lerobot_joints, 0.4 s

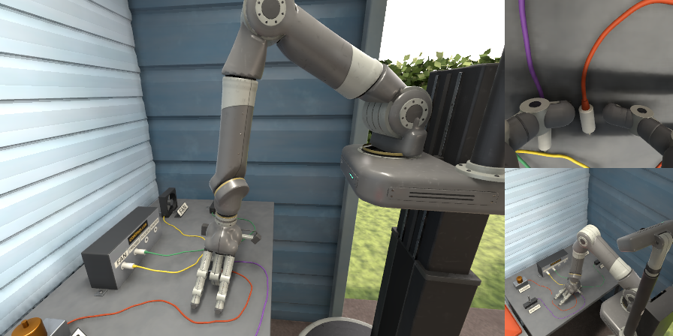R joints -17 53 -1 119 -33 0 -43, 509 132 4, 14 3 -99, -4 100 3, 27, tips 0 -26 157, 30 125 157, 0 24 160, -30 125 157. Torso joints 932. Base. Camera 310 646 509, 17 -93 -31, -98 -18 -2
{"j1.pos": -17.2, "j2.pos": 52.6, "j3.pos": -0.7, "j4.pos": 119.1, "j5.pos": -32.9, "j6.pos": -0.1, "j7.pos": -42.6, "grip.pos": 18, "thumb_x.pos": 0.0, "thumb_y.pos": -26.4, "thumb_z.pos": 157.5, "index_x.pos": 30.3, "index_y.pos": 125.0, "index_z.pos": 156.8, "middle_x.pos": 0.0, "middle_y.pos": 24.2, "middle_z.pos": 160.3, "ring_x.pos": -30.3, "ring_y.pos": 124.7, "ring_z.pos": 156.8, "t1.pos": 932.5, "forward.pos": 0.0, "left.pos": 0.0, "turn_left.pos": 0.0}

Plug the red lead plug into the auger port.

{"j1.pos": -17.4, "j2.pos": 52.8, "j3.pos": -0.8, "j4.pos": 119.1, "j5.pos": -32.8, "j6.pos": -0.3, "j7.pos": -42.5, "grip.pos": 15, "thumb_x.pos": 0.0, "thumb_y.pos": -21.2, "thumb_z.pos": 158.4, "index_x.pos": 30.3, "index_y.pos": 125.3, "index_z.pos": 156.3, "middle_x.pos": 0.0, "middle_y.pos": 19.3, "middle_z.pos": 160.3, "ring_x.pos": -30.3, "ring_y.pos": 124.7, "ring_z.pos": 156.7, "t1.pos": 932.4, "forward.pos": 0.1, "left.pos": 0.0, "turn_left.pos": 0.0}
